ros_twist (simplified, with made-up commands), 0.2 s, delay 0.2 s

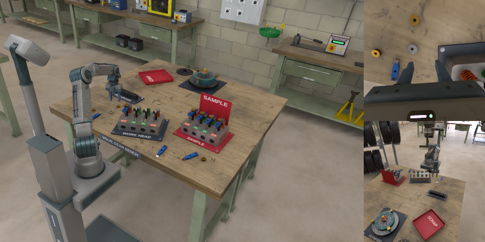R 575 293 1090, -1 -1 -100, 39 -92 1, 49. Base. Camera -642 -957 2050, 73 41 -55, 53 -85 6

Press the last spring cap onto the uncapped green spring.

twist: {linear: {x: -0.006, y: 0.049, z: -0.135}, angular: {x: 0.00, y: 0.00, z: 0.00}}
gripper: {position: 0.049}
cmd_vel: {linear: {x: 0.000, y: 0.000}, angular: {z: 0.00}}
